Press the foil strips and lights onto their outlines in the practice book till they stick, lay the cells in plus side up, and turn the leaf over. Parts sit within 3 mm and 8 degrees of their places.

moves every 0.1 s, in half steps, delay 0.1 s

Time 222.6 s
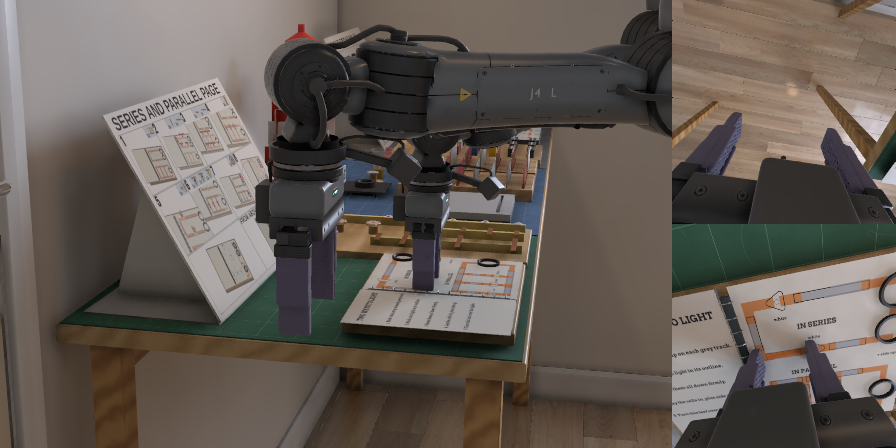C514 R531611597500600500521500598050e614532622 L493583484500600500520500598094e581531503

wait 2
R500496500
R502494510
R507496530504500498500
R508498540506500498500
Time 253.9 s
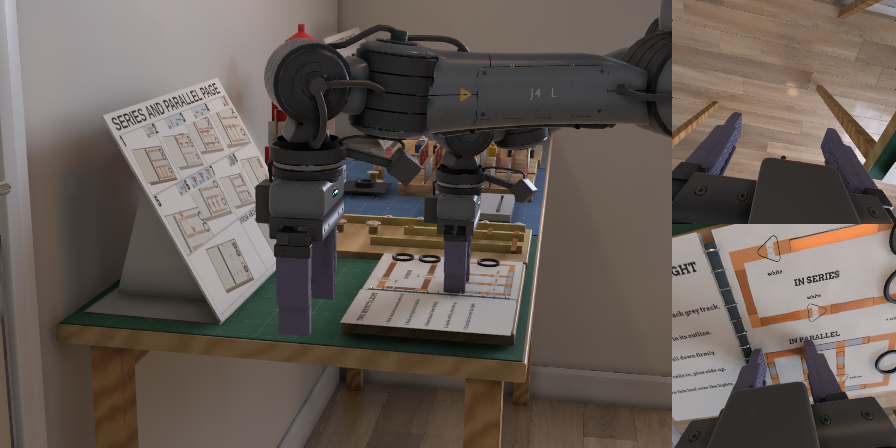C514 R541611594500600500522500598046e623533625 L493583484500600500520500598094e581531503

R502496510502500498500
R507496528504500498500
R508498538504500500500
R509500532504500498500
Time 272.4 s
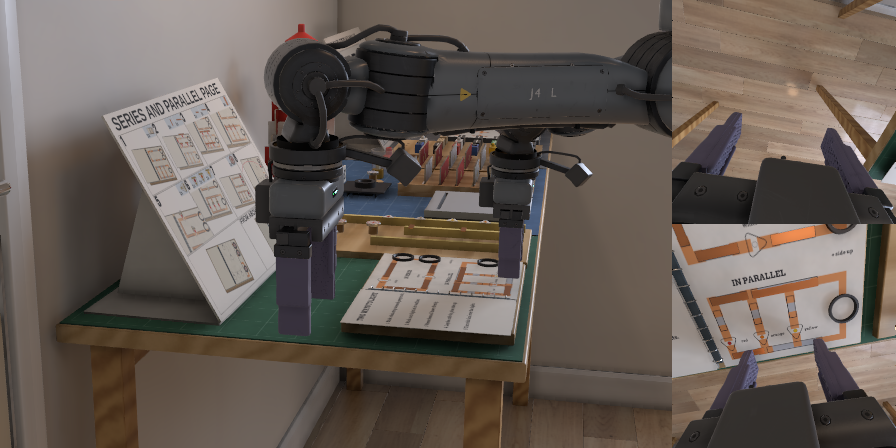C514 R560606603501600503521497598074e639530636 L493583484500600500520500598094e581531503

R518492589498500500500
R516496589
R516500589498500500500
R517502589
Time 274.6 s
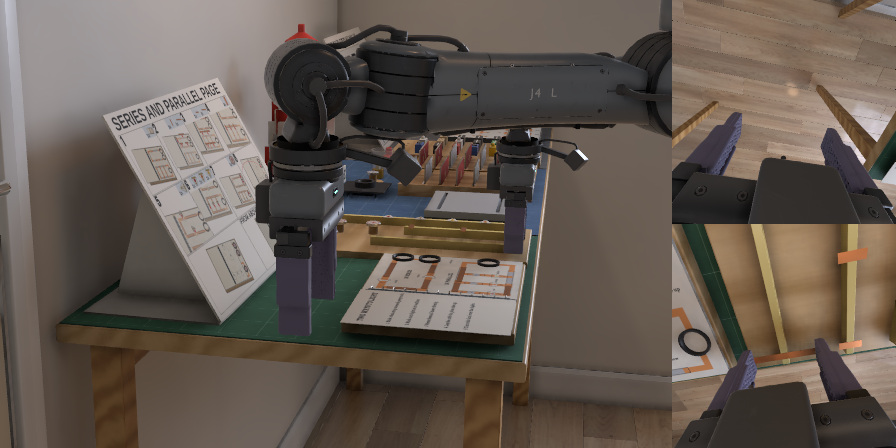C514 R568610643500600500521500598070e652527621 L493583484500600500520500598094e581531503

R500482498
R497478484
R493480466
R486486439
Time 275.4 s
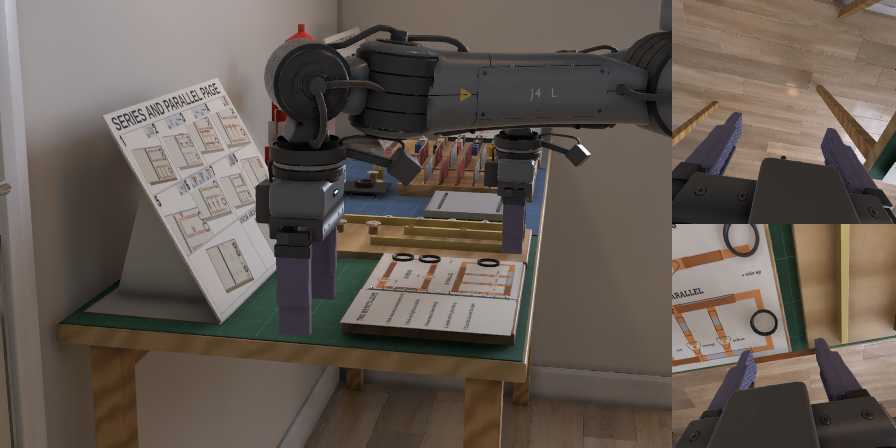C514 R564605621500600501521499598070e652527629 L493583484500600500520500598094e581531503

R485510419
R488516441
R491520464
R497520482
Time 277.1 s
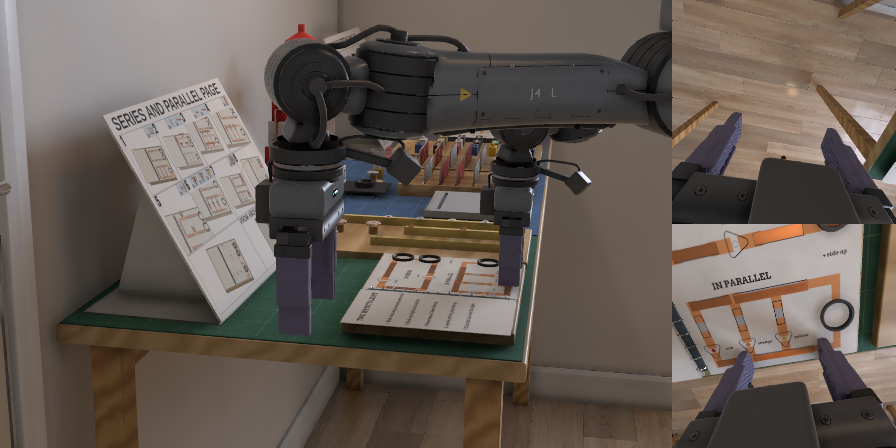C514 R561611605500600500521500598076e643530632 L493583484500600500520500598094e581531503

R492496458496500500500
R488498445494500502500
R488500453
R493502470498500500500
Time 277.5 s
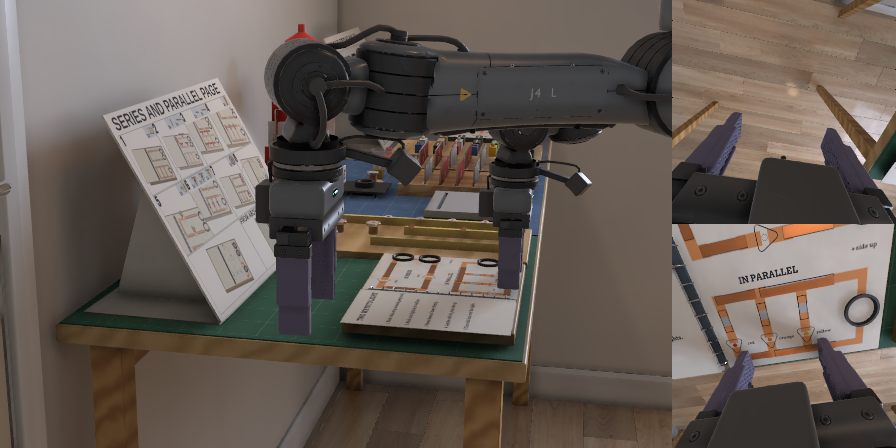C514 R559610597499600498521503598076e641530629 L493583484500600500520500598094e581531503

R496504488
R500504498
R502504502
R502504500
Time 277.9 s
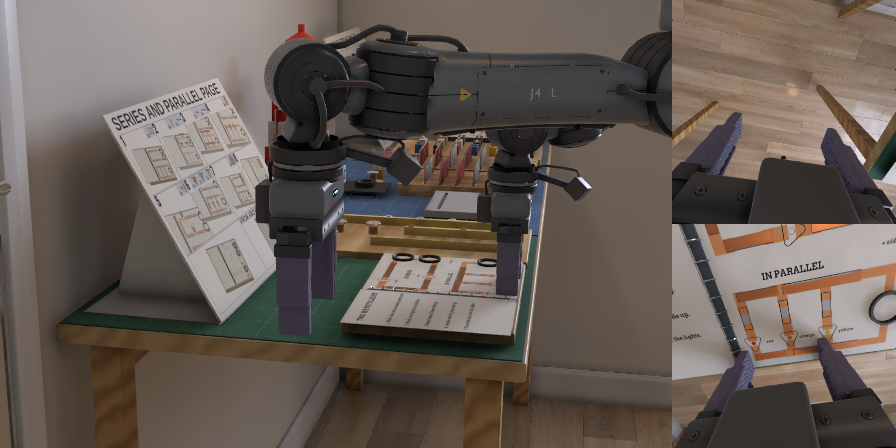C514 R558611593500600497521503598076e639531628 L493583484500600500520500598094e581531503

hold
hold
hold
R502502500
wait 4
R500500500
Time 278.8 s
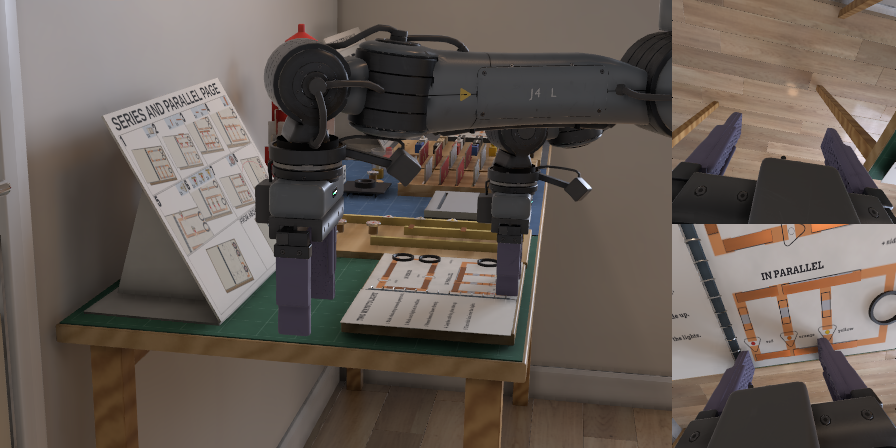C514 R559611593500600497521503598076e639531628 L493583484500600500520500598094e581531503

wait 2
R500492500500500500460
R500484502500500500460
R495482516500500500460
R489484532500500500463
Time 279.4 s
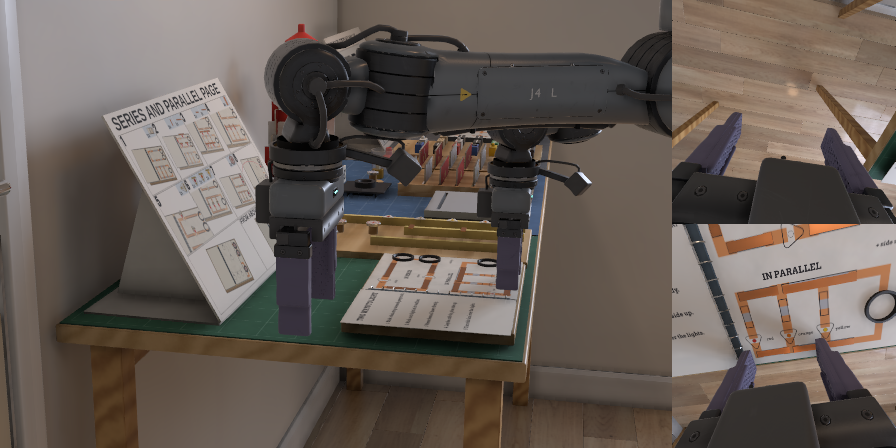C514 R558609594499600497521503598064e639531628 L493583484500600500520500598094e581531503

R478488557
R469490581
R466492591
R466494591502500500500
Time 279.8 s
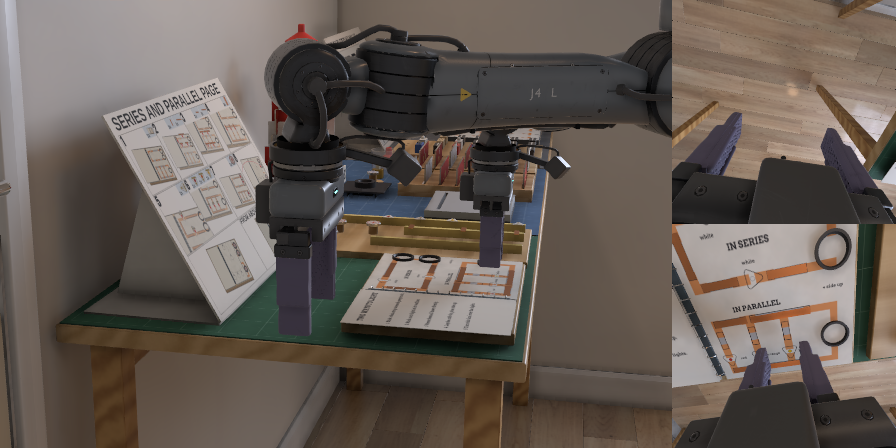C514 R553606608500600497521503598036e640531627 L493583484500600500520500598094e581531503

R466496591
R466496591502500500500
R466498591
R464498591502500500500
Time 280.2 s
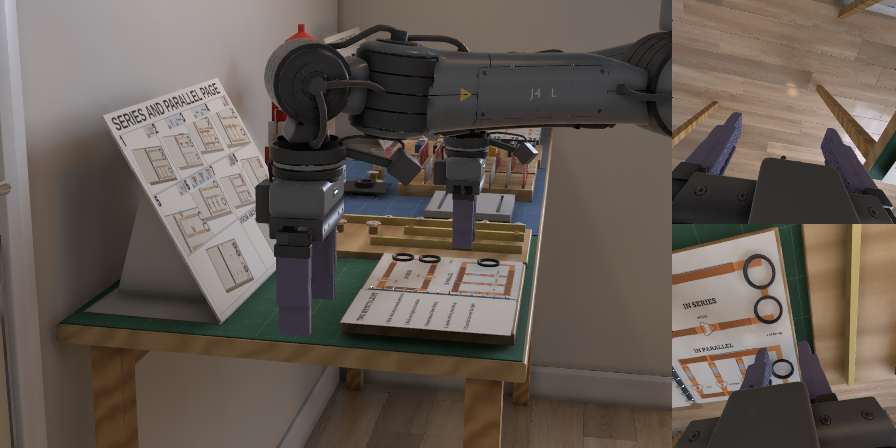C514 R546605628500600497521503598034e635531624 L493583484500600500520500598094e581531503

R466500591
R466502591502500500500
R466504591
R466504591502500500500
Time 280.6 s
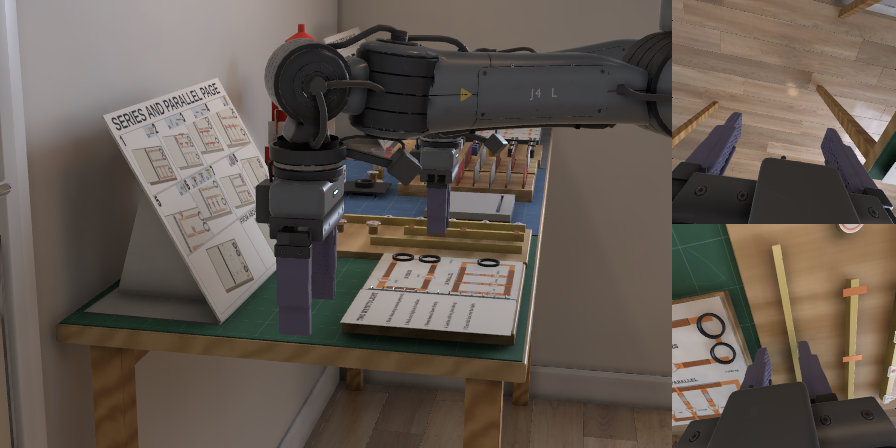C514 R538606649500600498521502598034e625533625 L493583484500600500520500598094e582531503

R469506585
R473506577504500500500
R480510555
R489514534
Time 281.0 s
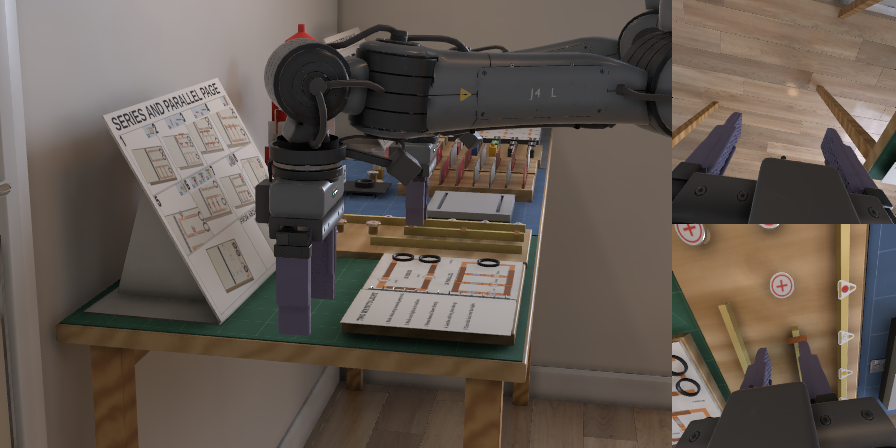C514 R531607667500600500521500598034e614532632 L493583484500600500520500598094e582531503

R495516514
R498516504
R500510500
hold
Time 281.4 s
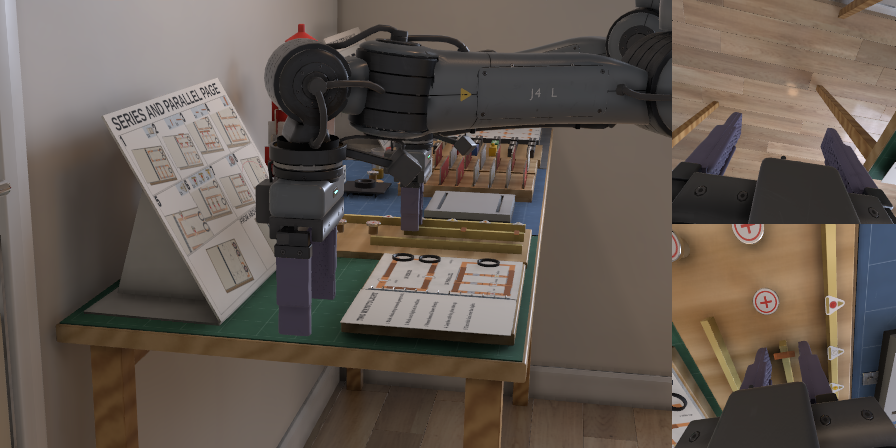C514 R530610670500600500520500598034e610531635 L493583484500600500520500598094e582531503

hold
R500500500500500500488
hold
hold
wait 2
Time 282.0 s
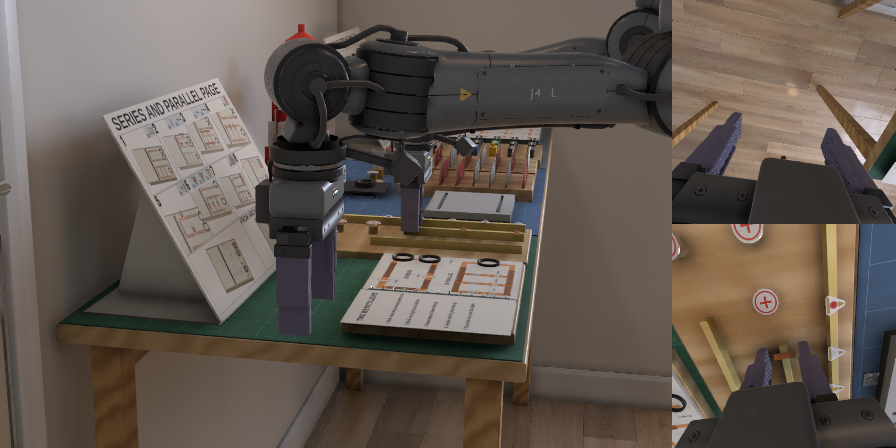C514 R530611670500600500520500598029e611531635 L493583484500600500520500598094e581531503

hold
R500496500
R500488500
R500482492500496500500
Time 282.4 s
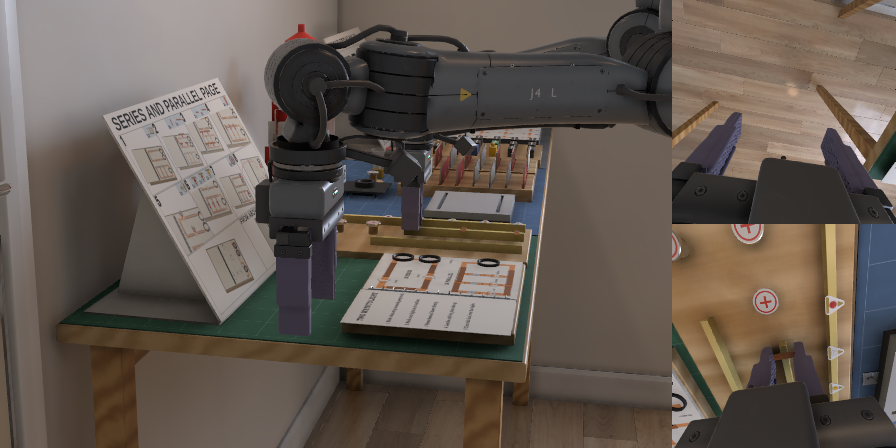C514 R530610670500600500521500598024e611532635 L493583484500600500520500598094e581531503

R505482476500488500500
R510486450500474500500
R515492423500458498500
R516494407500450498500
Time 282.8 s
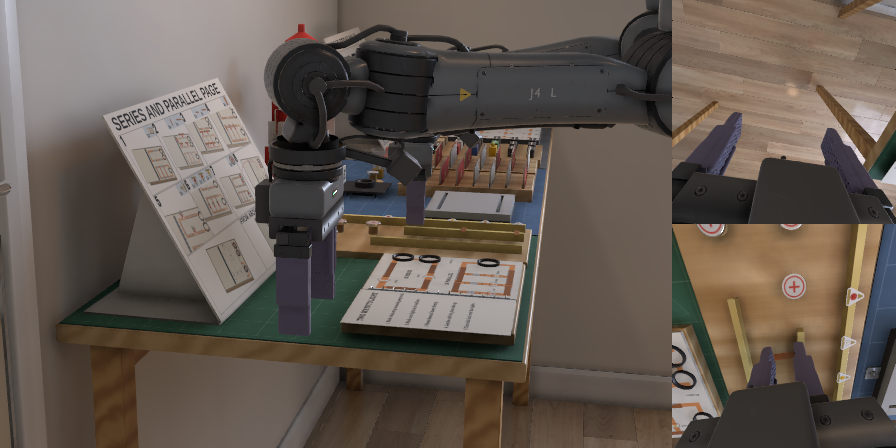C514 R532606662500600500506500600024e614532633 L493583484500600500520500598094e581531503

R516494405498446500500
R518496405498446500500
R518498403500446500500
R518500403500448500500
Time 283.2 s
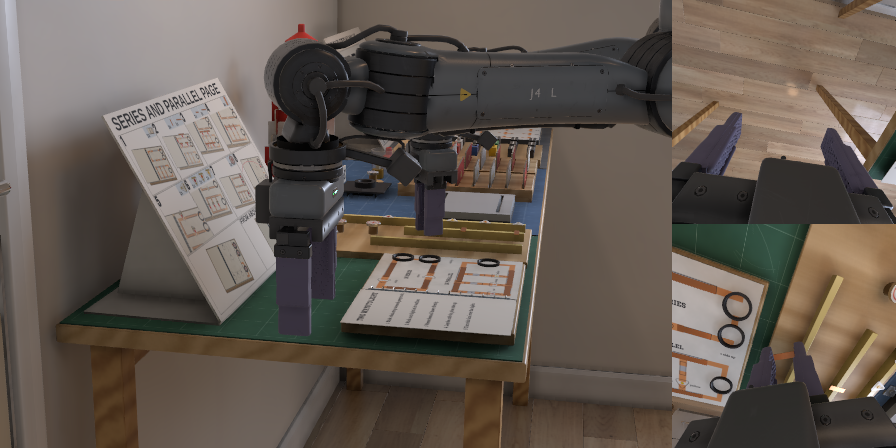C514 R536605640500600500465500594024e622533630 L493583484500600500520500598094e581531503

R518500405498448500500
R518502405498446500500
R516504403500446500500
R516504403500446500500
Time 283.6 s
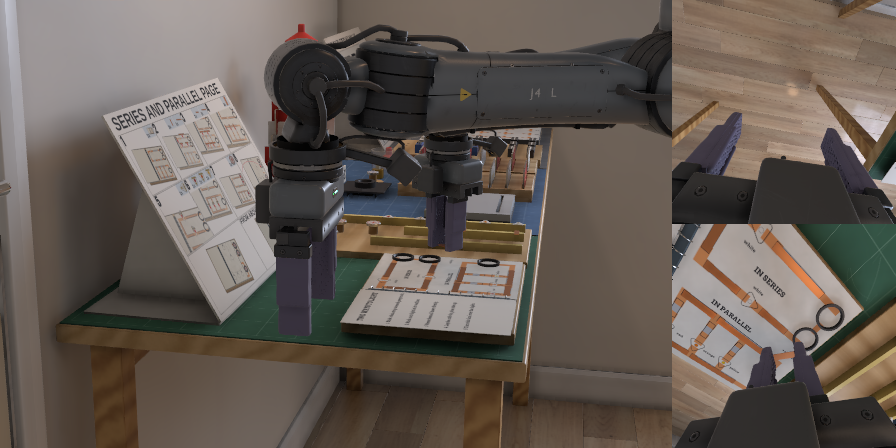C514 R540605618500600500430500571024e626532631 L493583484500600500520500598094e581531503

R516506403498446500500
R516508407498450500500
R515508413498452500500
R513510430500460500500
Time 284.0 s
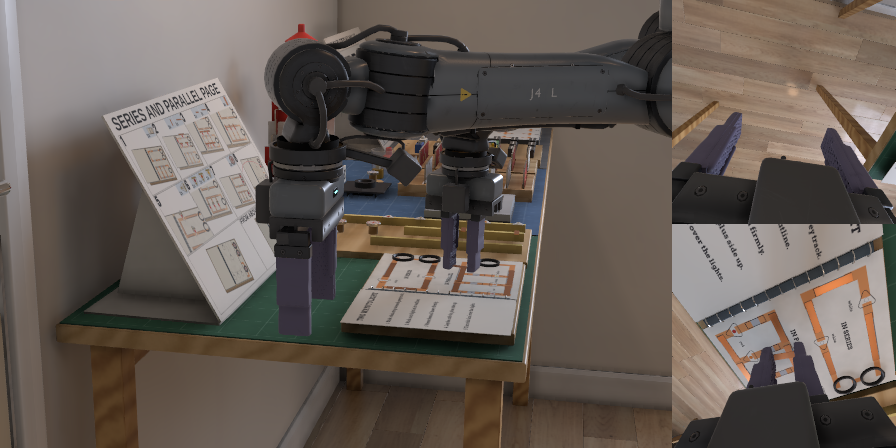C514 R543607597500600500408500538024e623532633 L493583484500600500520500598094e581531503

R508514452500474500500
R505516476498486500500
R502516490
R500510498
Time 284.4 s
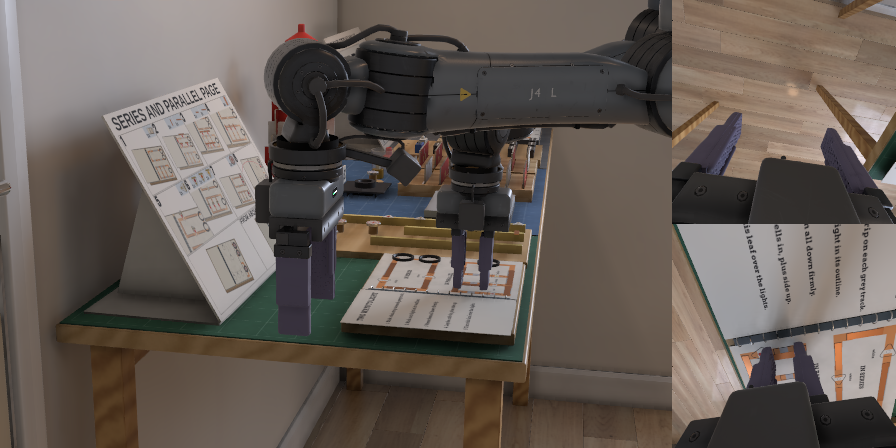C514 R545610588500600500402500521024e618532634 L493583484500600500520500598094e581531503

hold
R500500502
hold
hold
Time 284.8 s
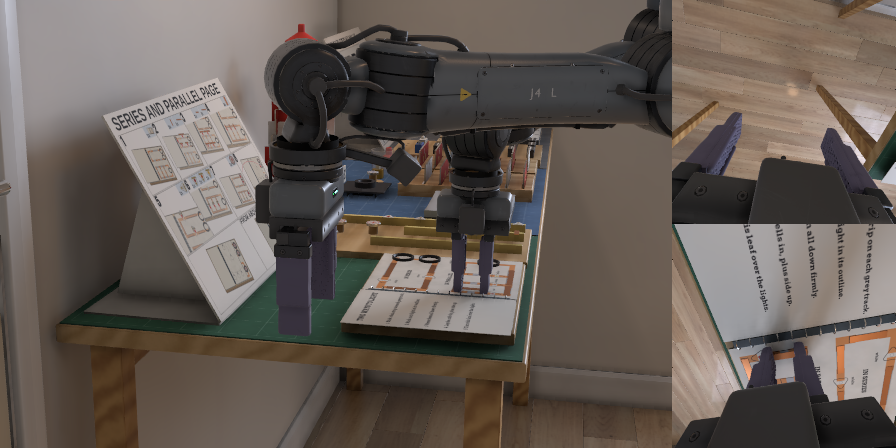C514 R545611588500600500402500521024e618532634 L493583484500600500520500598094e581531503

R498500500500500500510
hold
hold
hold
hold
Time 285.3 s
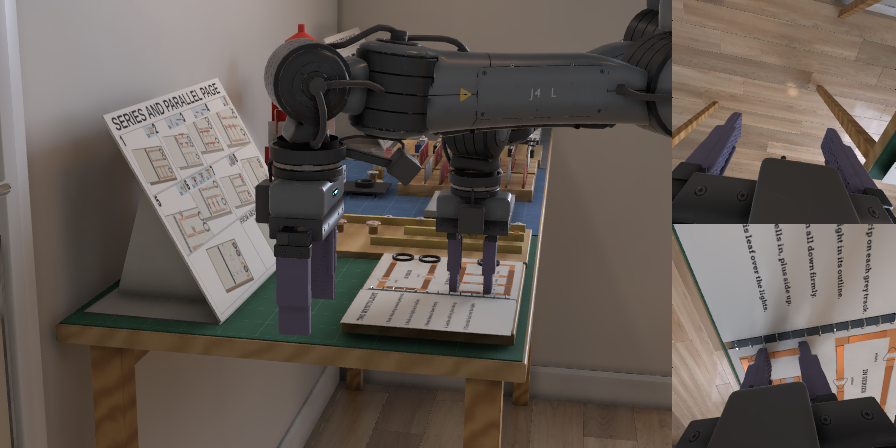C514 R545611588500600500402500521034e618532634 L493583484500600500520500598094e581531503

hold
R508498498500500498500
R524496495500500496500
R530498491500500496500
R528500493498500496500
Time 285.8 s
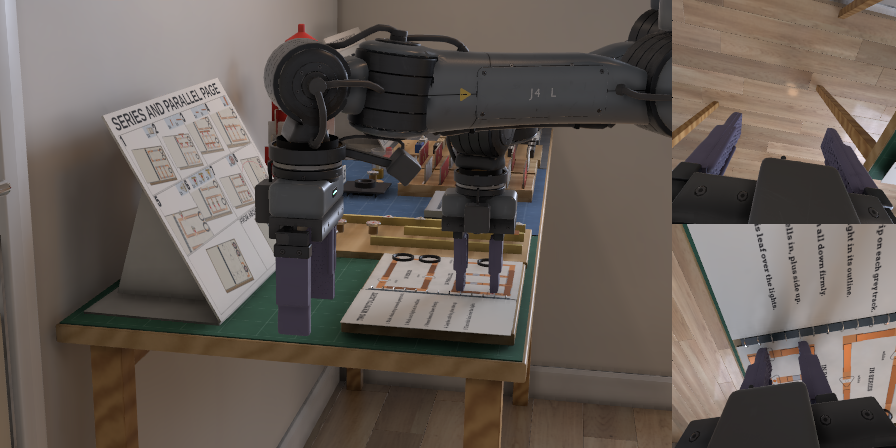C514 R548610587502600500402502521034e619532633 L493583484500600500520500598094e581531503

R516502497
R506504500500500498500
R502506500
R500504500
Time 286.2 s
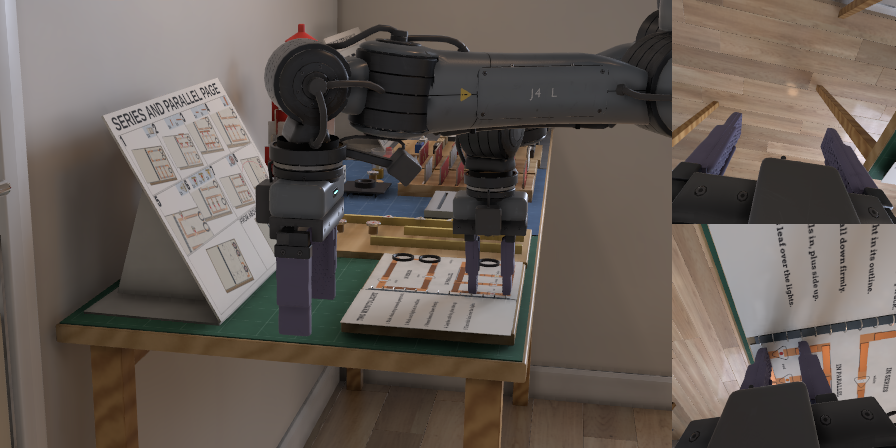C514 R551611587503600499402504521034e622532633 L493583484500600500520500598094e581531503

R502504500
hold
hold
hold
hold
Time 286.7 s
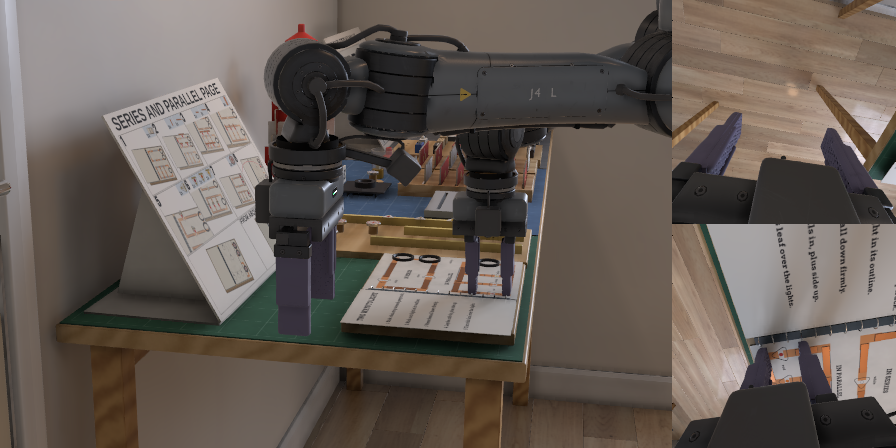C514 R551611587503600499402503521034e622532633 L493583484500600500520500598094e581531503

hold
hold
R502502500
hold
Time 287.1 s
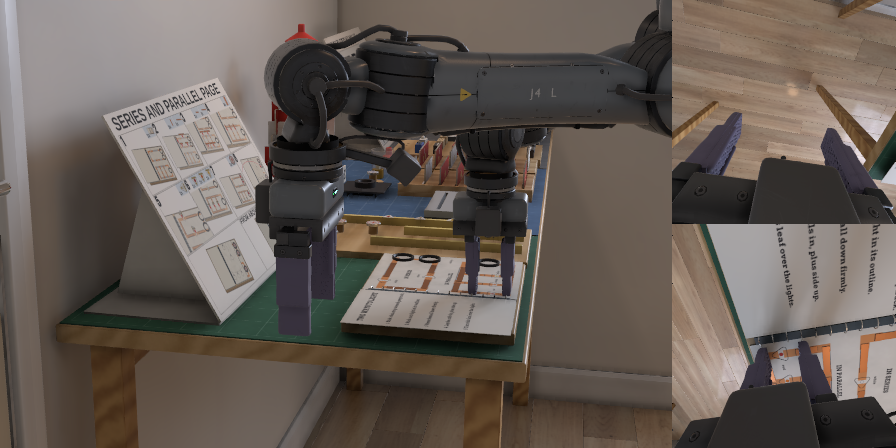C514 R551611587503600499402503521034e622532633 L493583484500600500520500598094e581531503

hold
R500502500
hold
hold
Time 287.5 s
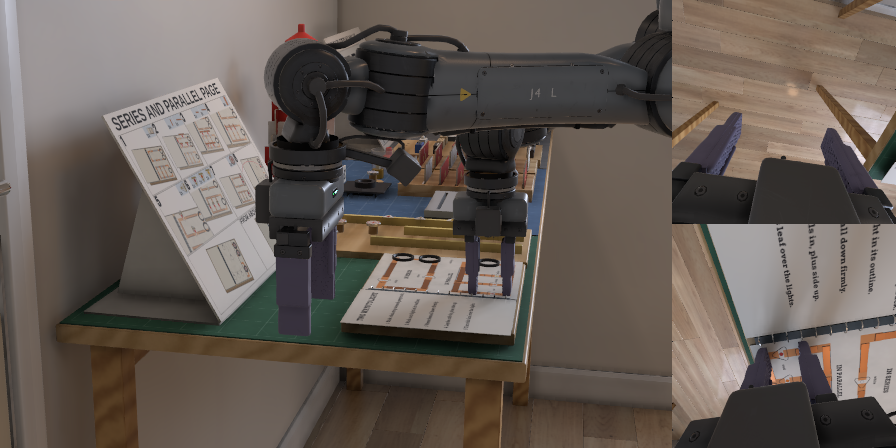C514 R551611587503600499402503521034e622532633 L493583484500600500520500598094e581531503

R500500500
R500492500
R500484502500502500500
R501482516500510500500
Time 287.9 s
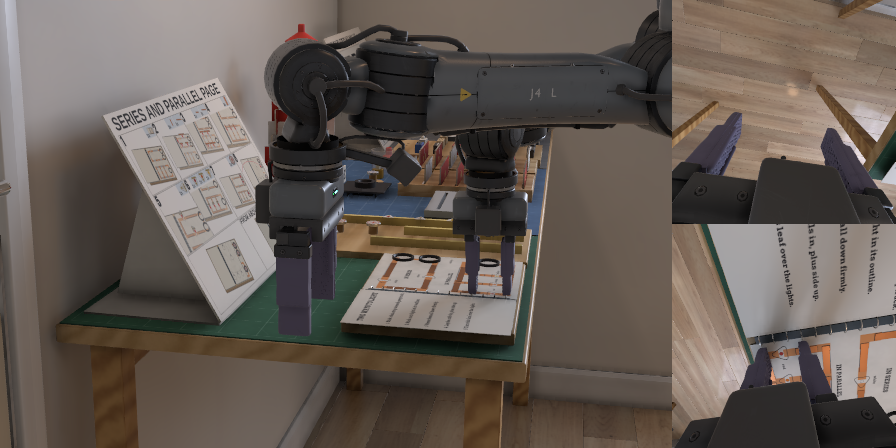C514 R551610587503600499402504521034e622532633 L493583484500600500520500598094e581531503

R500482538500522500500
R499486570500540500500
R500490594502554502500
R502492606502560502500
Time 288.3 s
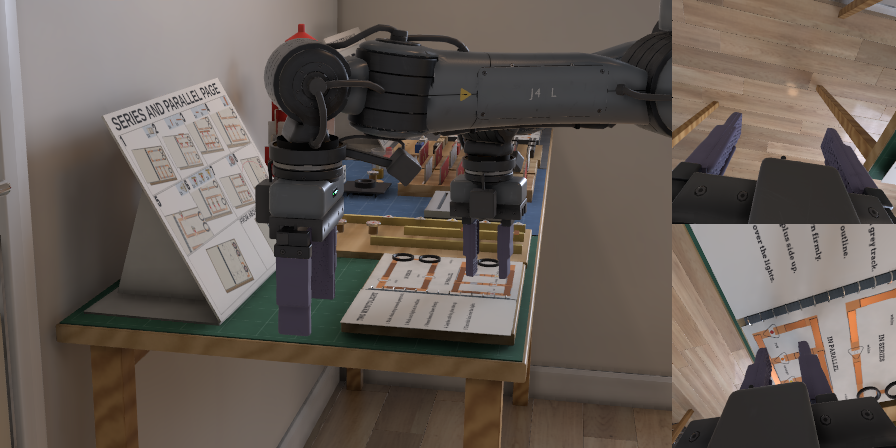C514 R551607595503600498408503538034e628532632 L493583484500600500520500598094e581531503

R500494608500562500500
R498496606502562500500
R498498606502562502500
R500500608502562502500
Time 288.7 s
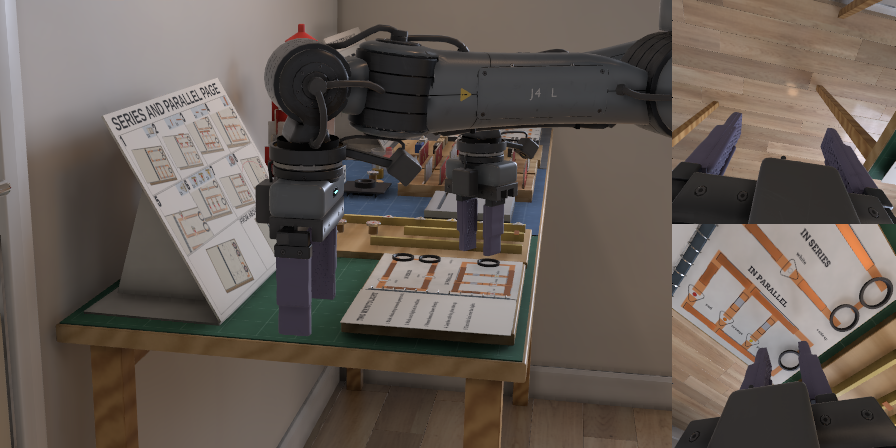C514 R551605619502600498435503576034e637531630 L493583484500600500520500598094e581531503

R502500608502562500500
R500502608502562500500
R498504606504562500500
R498506600504558500500
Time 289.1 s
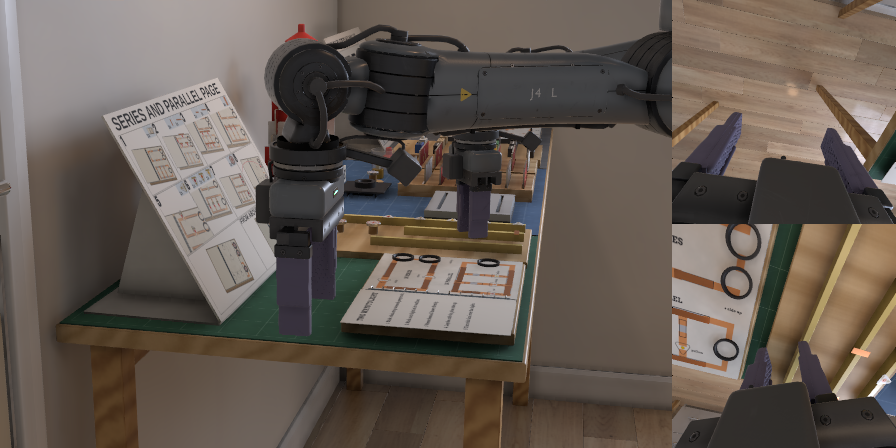C514 R552605644500600498478502598034e637531625 L493583484500600500520500598094e581531503

R498508592502552500500
R499512566502538500500
R498514538502522500500
R499516516502510500500
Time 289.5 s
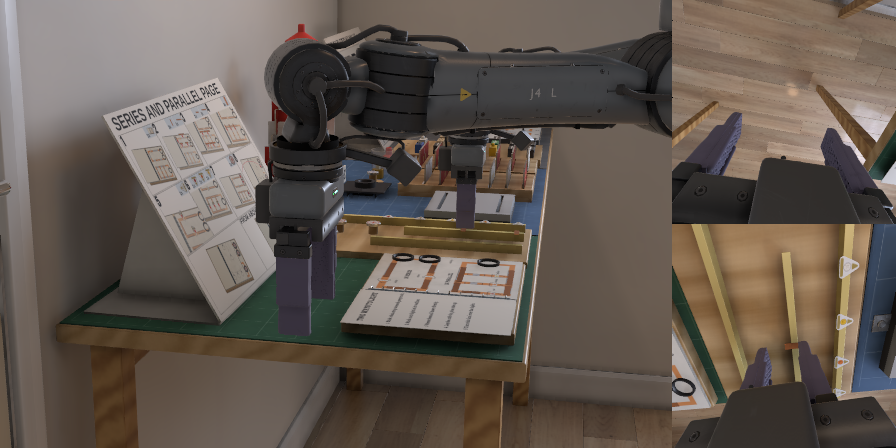C514 R552607663500600500517501599034e631532625 L493583484500600500520500598094e581531503

R500518506
hold
hold
hold
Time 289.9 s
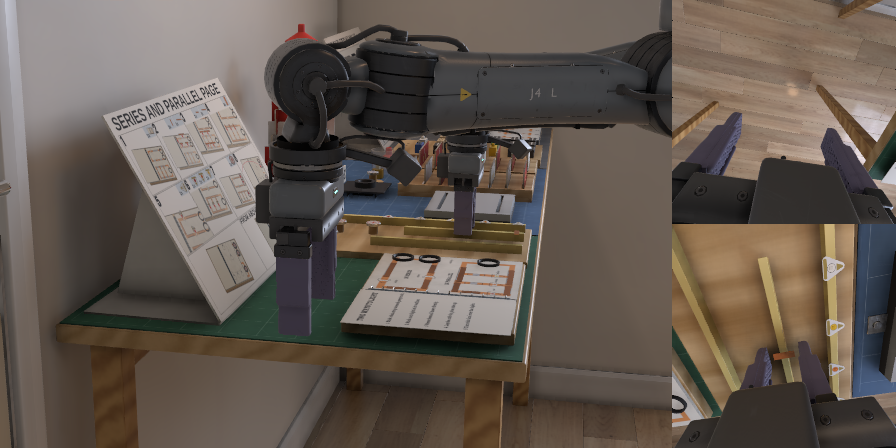C514 R552611665500600500521500598034e630532626 L493583484500600500520500598094e581531503

R500500500500500500488
hold
hold
hold
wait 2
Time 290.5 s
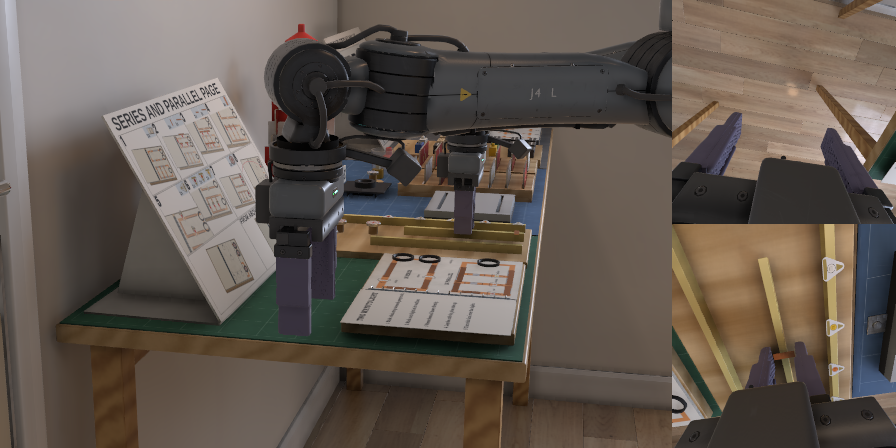C514 R551610665500600500521500598024e630532626 L493583484500600500520500598094e581531503

R500496500
R500488500
R500482490500494500500
R499482472500482500500
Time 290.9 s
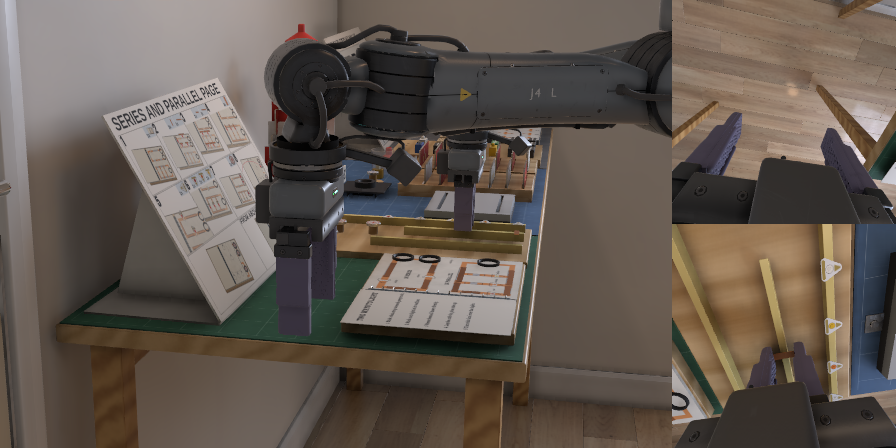C514 R551609665500600500521500598024e630532626 L493583484500600500520500598094e581531503

R496484446500464500500
R493488416500442498500
R494494398500430498500
R492496392498426500500
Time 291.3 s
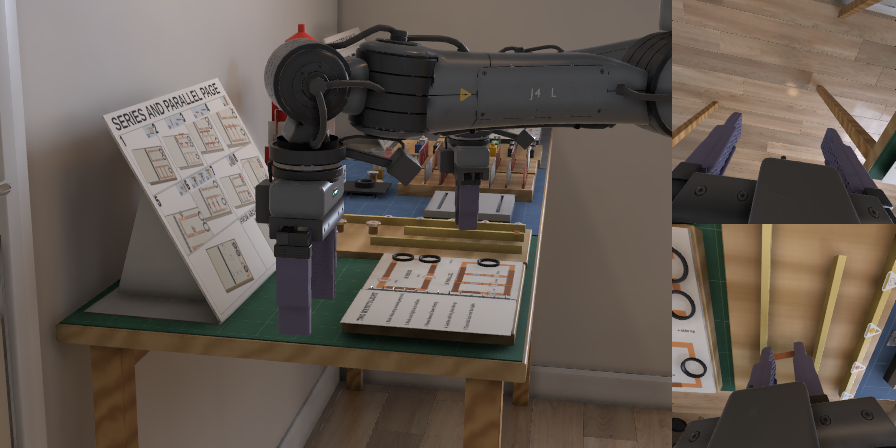C514 R550605650500600501487499599024e634532626 L493583484500600500520500598094e581531503

R494498392498426500500
R492500392498426500500
R492502392498426500500
R490504390498426500500
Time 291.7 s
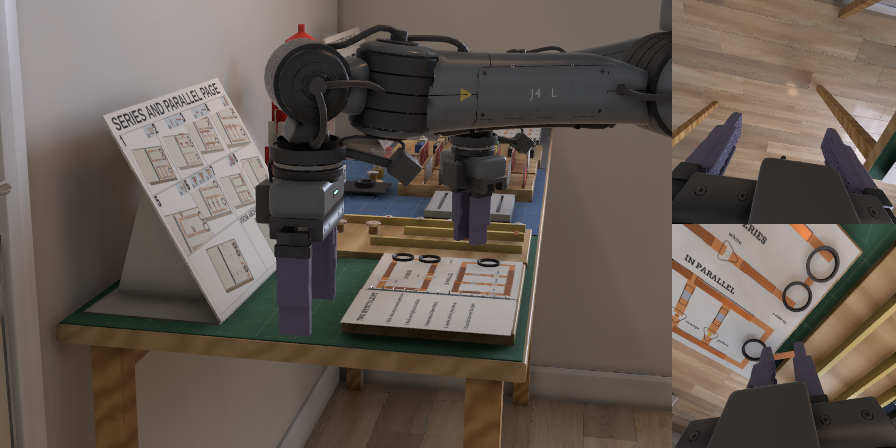C514 R549605626500600500435500576024e636531631 L493583484500600500520500598094e581531503

R492508394500430500500
R492510402500434500500
R495512422498446500500
R496516448498464500500
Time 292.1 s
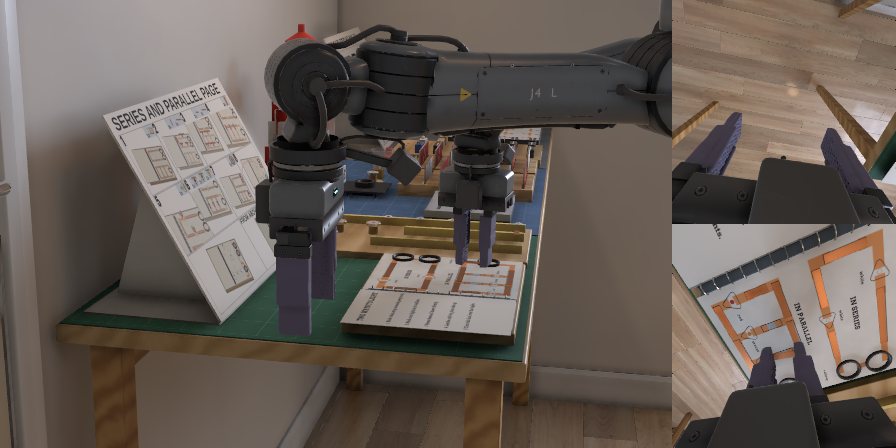C514 R548607604500600501406500533024e628532636 L493583484500600500520500598094e581531503

R497518472498480500500
R498516490
R498512498
hold
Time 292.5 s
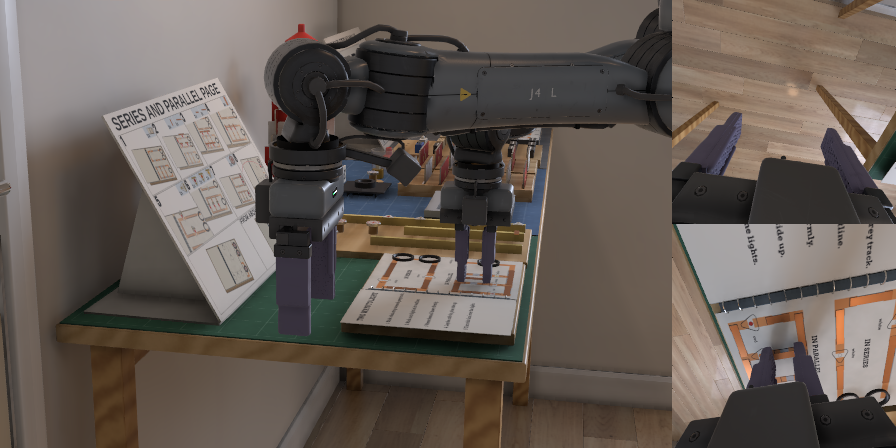C514 R547611598500600500402500521024e623532637 L493583484500600500520500598094e581531503

hold
hold
hold
R500500500500500500506
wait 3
